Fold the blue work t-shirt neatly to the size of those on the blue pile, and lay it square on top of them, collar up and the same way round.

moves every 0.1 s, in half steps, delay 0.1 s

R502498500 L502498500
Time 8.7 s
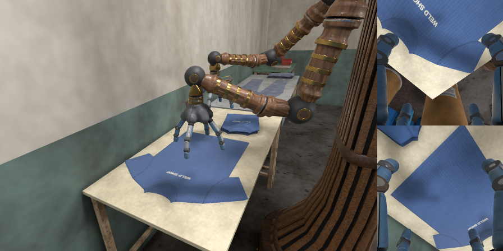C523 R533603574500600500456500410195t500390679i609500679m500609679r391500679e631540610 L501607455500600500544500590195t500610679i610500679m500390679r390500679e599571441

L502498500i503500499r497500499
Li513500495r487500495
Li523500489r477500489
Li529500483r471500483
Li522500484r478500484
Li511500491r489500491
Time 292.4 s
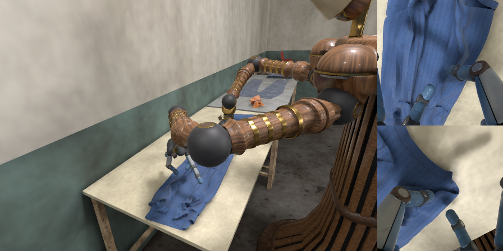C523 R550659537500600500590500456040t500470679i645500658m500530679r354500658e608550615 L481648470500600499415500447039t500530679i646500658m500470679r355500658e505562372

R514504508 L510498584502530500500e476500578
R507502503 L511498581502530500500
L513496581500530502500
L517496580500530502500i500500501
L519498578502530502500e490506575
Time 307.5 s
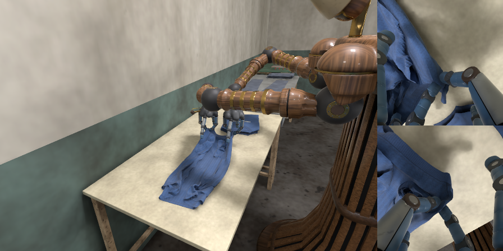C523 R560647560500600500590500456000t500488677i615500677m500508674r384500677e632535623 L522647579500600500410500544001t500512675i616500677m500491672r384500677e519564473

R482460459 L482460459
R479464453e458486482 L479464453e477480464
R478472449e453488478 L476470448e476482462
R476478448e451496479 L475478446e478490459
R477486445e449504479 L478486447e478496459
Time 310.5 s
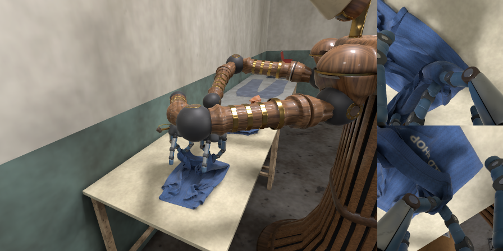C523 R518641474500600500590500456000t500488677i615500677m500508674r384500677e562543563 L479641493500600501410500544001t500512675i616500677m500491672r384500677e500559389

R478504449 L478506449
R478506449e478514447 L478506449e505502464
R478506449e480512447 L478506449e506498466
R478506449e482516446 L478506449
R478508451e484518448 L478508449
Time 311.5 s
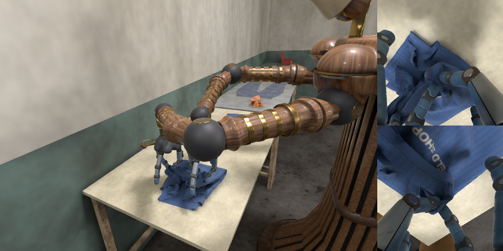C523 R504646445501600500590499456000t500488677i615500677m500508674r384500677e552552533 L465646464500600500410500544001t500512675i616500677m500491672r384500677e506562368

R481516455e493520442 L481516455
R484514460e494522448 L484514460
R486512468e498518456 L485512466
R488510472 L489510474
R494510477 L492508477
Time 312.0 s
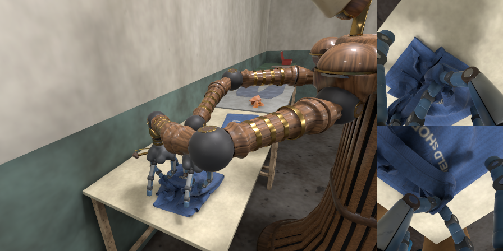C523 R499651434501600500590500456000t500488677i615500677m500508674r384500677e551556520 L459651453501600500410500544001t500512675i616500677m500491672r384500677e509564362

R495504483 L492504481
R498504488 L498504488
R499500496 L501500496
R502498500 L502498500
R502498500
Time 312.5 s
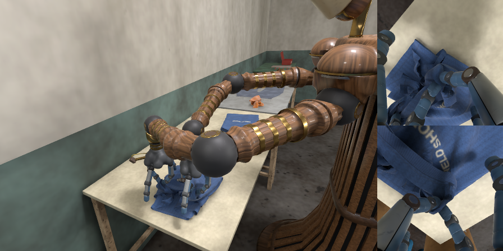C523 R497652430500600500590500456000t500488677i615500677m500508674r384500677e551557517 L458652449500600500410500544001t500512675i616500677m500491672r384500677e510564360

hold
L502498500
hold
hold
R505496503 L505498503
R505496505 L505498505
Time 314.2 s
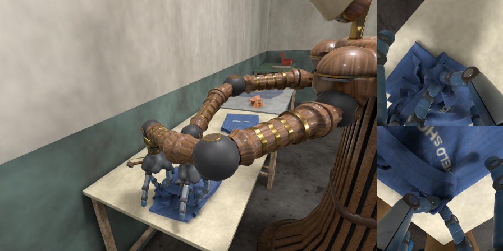C523 R494656424500600500590500456000t500488677i615500677m500508674r384500677e551561508 L455656444500600500410500544001t500512675i616500677m500491672r384500677e511566357

R494514479 L492514479e502508500
R494514479 L492514479e502506498
R496516478 L492516481e502510498
R495512483 L490510481e502514500
R498508488 L495506487
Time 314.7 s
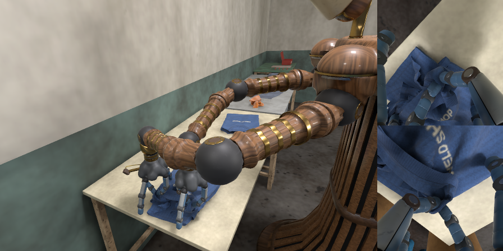C523 R492660418500600500590500456000t500488677i615500677m500508674r384500677e553564499 L452660438500600500410500544001t500512675i616500677m500491672r384500677e513568355

R499504494 L501504494
R502500498 L502502500
hold
hold
hold
hold
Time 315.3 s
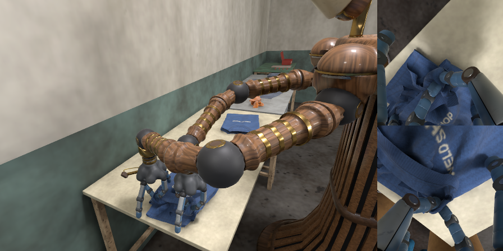C523 R491661417500600500590500456000t500488677i615500677m500508674r384500677e553565498 L451661436500600500410500544001t500512675i616500677m500491672r384500677e513568355

R504498499t500521486i502500499m500475482r499500499 L500498500t500484489i501500500m500521485r499500500
R506498497t500512492i512500494m500486491r488500494 L498498500t500492495i511500494m500510494r489500495
R507498495t500496499i520500488m500507501r476500485 L496496501t500509501i520500488m500490503r483500491
R507498495t500494502i525500484m500511505r478500486 L496496499t500510504i518500489m500487506r477500485
R507498495t500488502i519500486m500518506r484500489 L494498499t500516504i515500490m501479507r481500487
R507498495t500492502m500512504r490500492 L494498501t500508503i510500492m500488505r487500490
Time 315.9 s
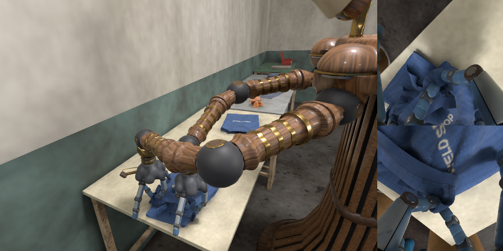C523 R492661415500600500590500456013t500483678i639500663m500515677r362500664e553565497 L450661436500600500410500544019t500521678i635500666m500482676r363500665e513569356

R507498497t500492500i505500496m500510501 L496498501t500509500i509500493m500490501
R506496499t500490500m500510500 L498496500t500507500m500493500
R504492499t500491500m500509500 L500492500r499500499
R504486499t500494500r497500497 L502486500
R504478499 L502478500
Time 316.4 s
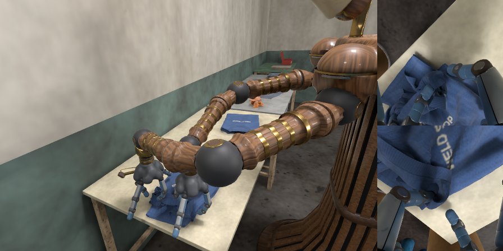C523 R493660414500600500590500456044t500468679i647500657m500532679r359500662e553564497 L448661436500600500410500544047t500534679i646500657m500467679r354500658e512568356

R504470499r497500497 L500470502
R504466499r497500497 L500466502
R504468501r497500497 L500466500e495482505
R506468501r494500494 L500468500
R504468499 L502468502
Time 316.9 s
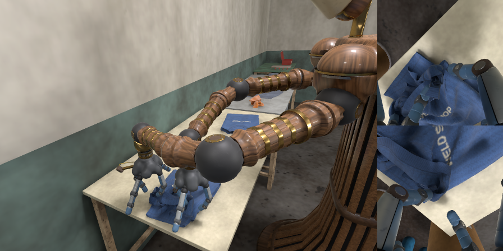C523 R493653414500600500590500456047t500466679i646500657m500533679r361500664e553561498 L447653436500600500410500544048t500534679i646500657m500467679r354500658e512563356

R502474498 L502474500
R504484499 L502484500
L500492502
hold
hold
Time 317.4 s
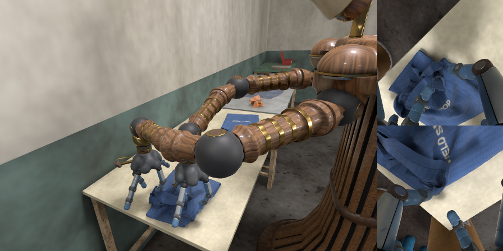C523 R493648413500600500590500456047t500466679i646500657m500533679r360500663e553559498 L447648436500600500410500544048t500534679i646500657m500467679r354500658e512562356

R504498501
Rt500502500m500497500
R505496505500502500500t500505500m500495500e500496492
R508498509500506500500m500495500
R513498514500514500500t500502499m500496498r494500495
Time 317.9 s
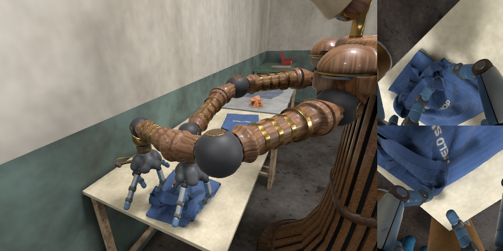C523 R494648414500600500589500454039t500471679i646500657m500530679r360500663e552558499 L447648436500600500410500544048t500534679i646500657m500467679r354500658e512562356

R518498521500520500500t500507497i497500503m500488495r497500497
R522496528500526500500t500501500i499500500m500497499r495500496
R526496532500532500500t500504499i498500502m500494498r499500499 L504496501
R527498534500534500500t500507497i494500505m500490496r507500506
R527500534500534500500t500498501i501500499m500505502r499500499
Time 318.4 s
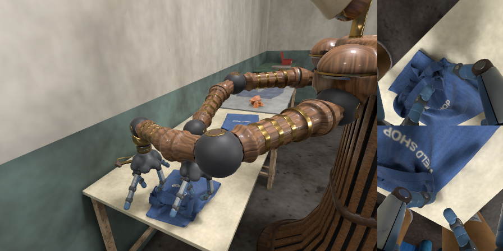C523 R499648422499600500573501432023t500477676i643500660m500519675r357500660e551555510 L447648436500600500410500544048t500534679i646500657m500467679r354500658e512561356

R525498534500534498500r497500497e498490533 L502498500e497504505
R524498532500532498500e500486533 Le495500507
R522498532500532500500t500498501i502500498e500492531
R523498534500534498500i501500499e500498533
R523498534500534498500e502494532
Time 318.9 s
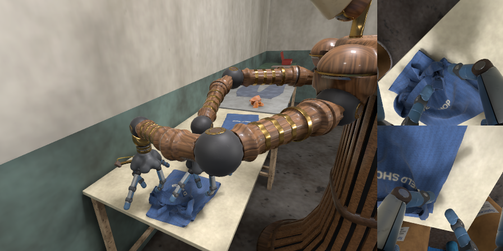C523 R505648431499600500547500412035t500472679i645500658m500527678r354500658e551552522 L447648436500600500410500544048t500534679i646500657m500467679r354500658e512561356

R521498535500532498500
R519498533500532498500
R519498535500534500500
R521502535502534500500
R519502533502534498500e502498522
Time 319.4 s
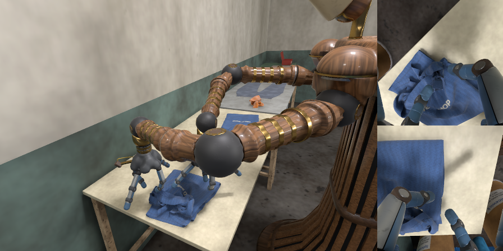C523 R511649440499600500516500401036t500472679i646500658m500527678r354500657e552549532 L447648436500600500410500544048t500534679i646500657m500467679r354500658e512561355

R517502533500534498500e503496524
R517504533500534500500e506494529
R517506535500534500500e506498531
R517506535500532500500e505498528
R517508533500534500500
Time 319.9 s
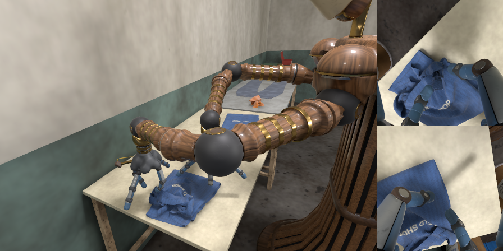C523 R515650450499600500482500402036t500472679i646500658m500527678r354500657e554546541 L447648436500600500410500544048t500534679i646500657m500467679r354500658e512561355

R516510532500534498500
R517510533500534498500
R517512533500534500500
R515512534500534500500e507500525
R513510534500532500500e506498521
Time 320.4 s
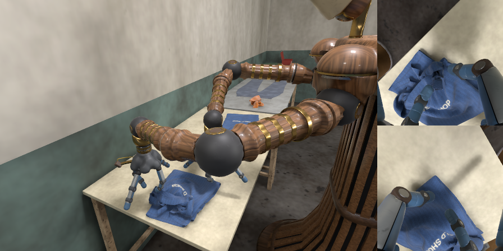C523 R518654458500600500450500413036t500472679i646500658m500527678r354500657e556546549 L447648436500600500410500544048t500534679i646500658m500467679r354500658e512561355

R512510528500528500500e506500519
R510508522500522500500
R507504515500514500500
R504502509500508500500
R503500506
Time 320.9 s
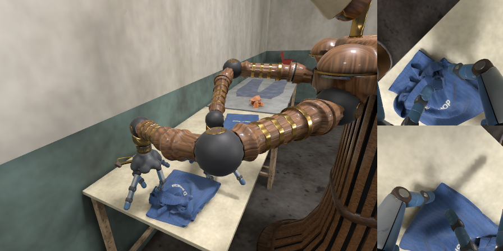C523 R520656464499600500435500424036t500472679i646500658m500527678r354500657e558546553 L447648436500600500410500544048t500534679i646500658m500467679r354500658e512561355

hold
R502498502500500500500
hold
Lt500502500m500497500
R502504500 L504492501t500508500m500492500
R502510500 L509488502500498500500t500513500m500487500
R502518500 L515486505t500515500m500485500
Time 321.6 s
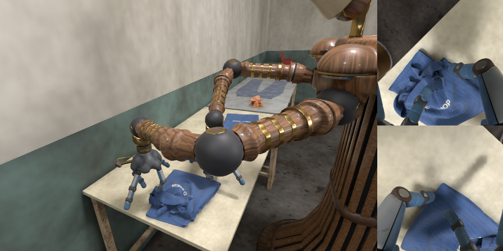C523 R520657464500600500435500424036t500472679i646500658m500527678r354500657e558547553 L448648436500600500410500544058t500539679i646500657m500462679r354500658e512560355

R502526500 L520488506498496500500m500489500
R502530500 L526488507498496500500
R502530498e496518491 L532490508500494500500
R502530498 L536492509500494500500
R500528500 L536492509500494500500
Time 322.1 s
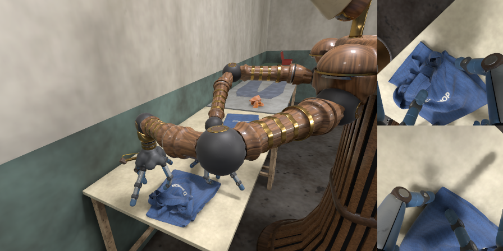C523 R520665463500600500435500424036t500472679i646500658m500527678r354500657e557552551 L454645438500600500408500540083t500552679i646500658m500449679r354500658e514559353

R500520500 L537494511500494500500
R502512500 L537496511500494500500
Rm499502502 L537498511500494498500
Rt500502500m500501502 L534500510500494498500
Rt500504499i499500501m500499500r501500501 L534502510500494500500e502502498
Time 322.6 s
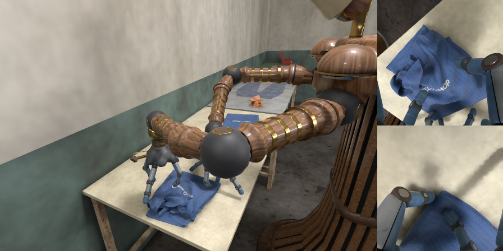C523 R519669463499600500435499424033t500472679i646500658m500525677r354500657e556554551 L464645440500600500406500534084t500552679i646500658m500449679r354500658e515559351

Rt500511495i495500505m500488494r506500505 L537502511502494500500e502500498
Rt500518490i492500506m500477487r508500506 L537504511502494500500
Rt500520488i492500506m500473483r508500506 L536506509500494498500
Ri492500506m500480487r508500506 L534506510500494498500
Rt500512493i492500505m500484490r508500505 L534506510500494500500
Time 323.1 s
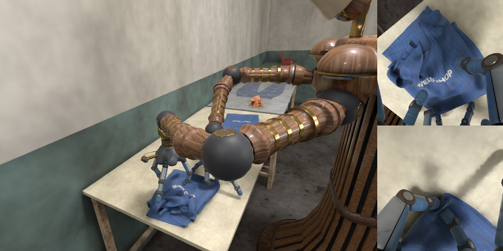C523 R519669463500600500435500424003t500487672i637500664m500510669r363500664e556554551 L473646443500600500404500528084t500552679i646500657m500449679r354500658e516560349

Ri492500505r508500505 L530508509500494500500
Ri492500505m500483490r508500505 L522510506
Rt500514492i492500505m500482489r507500504 L515510505500498500500
Rt500516491i492500505m500481488r507500504 L511508504
Rt500517491i491500504m499482489r507500504 L507504503
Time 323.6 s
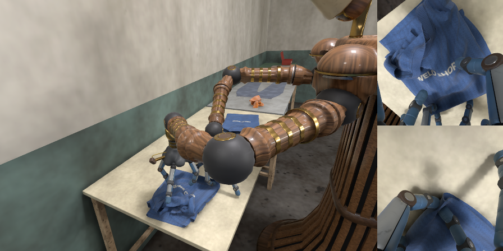C523 R519669463500600500435500424002t500486674i625500672m501508670r375500672e556554551 L479649445500600500403500524084t500552679i646500658m500449679r354500658e516562349

Rt500515492i492500504m499483490r506500503
Rt500516490m499481488r506500503
Rt500518488m500478485r505500503
Rm500477484
R502502500
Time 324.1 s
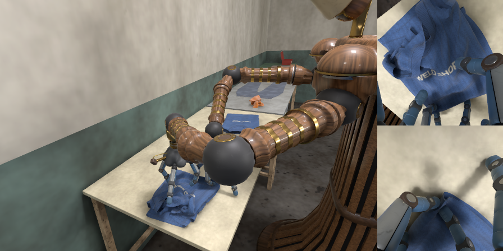C523 R519669463500600500435500424002t500487675i616500677m500509672r383500676e556554551 L479650445500600500403500524084t500552679i646500658m500449679r354500658e516562349

hold
Rt500519487
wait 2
L502500500500498500500
L502502500
L502506500500496500500
L500512500500492500500
